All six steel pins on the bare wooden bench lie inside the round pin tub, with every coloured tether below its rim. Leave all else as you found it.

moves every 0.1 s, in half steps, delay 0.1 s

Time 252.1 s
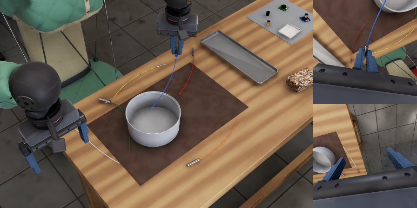C549 R444676367500600500423500436110e322638399 L509696472500600504400500509009e579655575

L476542453516500498500
L471552442518498498500
L469546441515484496500
R499496504 L472530448512468493500e468486418
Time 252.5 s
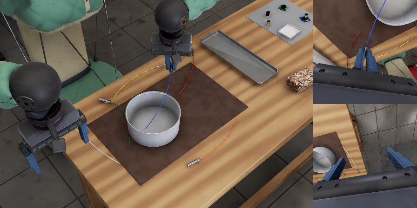C549 R444676367500600500424500436110e322638399 L504705462501599515400500508009e574658561

L473514453509452489500e468458428
R499494504 L476500453508442488500e468466433
L473498446505438489500e463486430
L474500442502440489500
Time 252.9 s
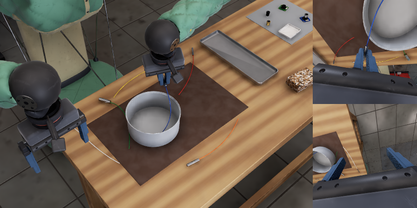C549 R443676367500600500423500436110e322638399 L499708452502597523404508473009e568652546

L471502435501442488500
L471504435500450486500
R499496504 L476526453497460483500
L485548476493470481500
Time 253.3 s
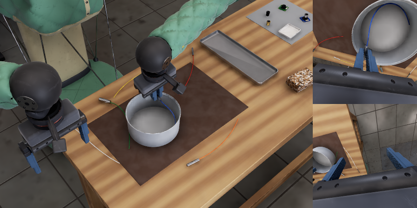C549 R444676367500600500424500436110e323639399 L493710438502597525422517439009e560651533

R499496504 L494566494492480480500e483518474
L498568503490486479500
L497552505492492483500
L497536505493496488515
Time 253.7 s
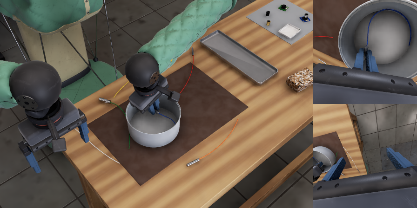C549 R444676367500600500423500436110e323638399 L492723436513597520435523428009e557653529

L499514502
hold
hold
hold
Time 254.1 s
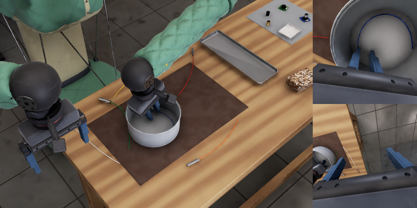C549 R444676367500600500423500436110e322638399 L492727436516597518437524427024e557655528

hold
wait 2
L502496504
L501496506500498500500
hold
